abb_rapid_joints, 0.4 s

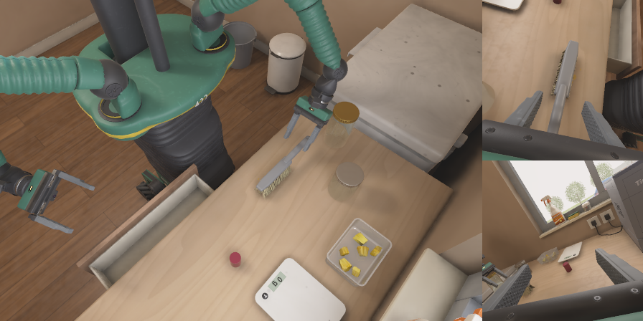R joints 103 52 2 113 57 92 30, 230 -479 240, 93 35 -7, 31 -90 -29, 110. L joints 11 44 -1 101 43 51 46, 499 150 131, 0 -53 -85, -100 -2 1, 68. Torso joints 665. Base. Camera 779 -425 1016, -36 38 -85, 74 67 -1
T_ROB_R: MoveAbsJ [103.3,52.3,2.0,113.4,57.1,92.4,29.6], vmax, fine, tool0;
T_ROB_R: g_MoveTo 110.0;
T_ROB_L: MoveAbsJ [11.2,43.9,-0.8,101.4,43.0,50.7,46.5], vmax, fine, tool0;
T_ROB_L: g_MoveTo 68.1;
Set_torso [664.8];
Set_base [0.0,0.0,0.0];

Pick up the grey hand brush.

T_ROB_L: MoveAbsJ [7.7,44.6,-3.1,100.7,39.7,47.7,49.0], vmax, fine, tool0;
T_ROB_L: g_MoveTo 65.1;
Set_base [0.1,-0.1,0.0];
